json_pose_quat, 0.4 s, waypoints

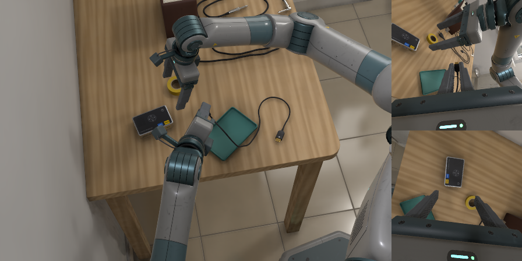R 705 -223 133, 22 9 -97, 71 -70 9, 100. L 574 -149 216, 21 -85 -49, -27 -53 80, 14. Camera 232 482 1419, 25 -41 -88, -91 -41 -6
{"right": {"position": [0.705, -0.223, 0.133], "rotation": [0.001, 0.914, 0.387, 0.120], "gripper": 0.100}, "left": {"position": [0.574, -0.149, 0.216], "rotation": [0.480, 0.859, -0.068, 0.163], "gripper": 0.014}}

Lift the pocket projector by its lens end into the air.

{"right": {"position": [0.773, -0.144, 0.095], "rotation": [0.000, 0.917, 0.398, 0.010]}, "left": {"position": [0.620, -0.102, 0.247], "rotation": [0.522, 0.846, 0.010, 0.105], "gripper": 0.000}}
